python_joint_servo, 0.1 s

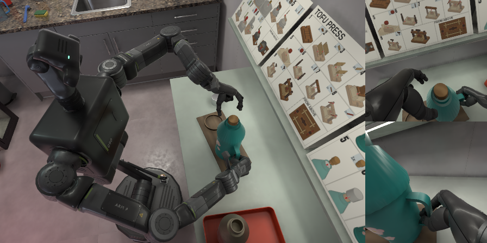R joints 65 12 -92 58 -73 20 -162, 553 112 895, -24 67 -71, 94 34 0, 0, tips 14 39 123, 23 46 124, 6 48 125, -10 41 61, -21 40 55. L joints 85 59 -78 121 53 -79 100, 492 214 1119, 19 -33 -92, -87 -49 0, 74, tips 15 -2 125, 24 -91 126, 6 -91 125, -10 -41 66, -22 -40 59. Torso joints 382. Base. Camera 445 -368 1849, -15 56 -82, 98 17 -7
right.servo_j([1.138, 0.203, -1.608, 1.012, -1.266, 0.342, -2.831])
right.gripper.move(0.000)
right.move_thumb(0.014, 0.039, 0.123)
right.move_index(0.023, 0.046, 0.124)
right.move_middle(0.006, 0.048, 0.125)
right.move_ring(-0.010, 0.041, 0.061)
right.move_little(-0.021, 0.040, 0.055)
left.servo_j([1.489, 1.026, -1.362, 2.109, 0.932, -1.384, 1.746])
left.gripper.move(0.074)
left.move_thumb(0.015, -0.002, 0.125)
left.move_index(0.024, -0.091, 0.126)
left.move_middle(0.006, -0.091, 0.125)
left.move_ring(-0.010, -0.041, 0.066)
left.move_little(-0.022, -0.040, 0.059)
torso.move(0.382)
base.move(0.000, 0.000, 0.000)

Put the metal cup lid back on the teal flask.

right.servo_j([1.124, 0.197, -1.596, 0.997, -1.260, 0.346, -2.855])
right.move_thumb(0.014, 0.043, 0.122)
right.move_index(0.024, 0.049, 0.124)
right.move_middle(0.006, 0.048, 0.124)
right.move_ring(-0.010, 0.041, 0.060)
right.move_little(-0.021, 0.040, 0.056)
left.servo_j([1.376, 1.200, -1.381, 2.214, 0.816, -1.273, 1.857])
left.move_index(0.024, -0.091, 0.125)
left.move_ring(-0.010, -0.041, 0.067)
left.move_little(-0.021, -0.039, 0.060)
torso.move(0.386)
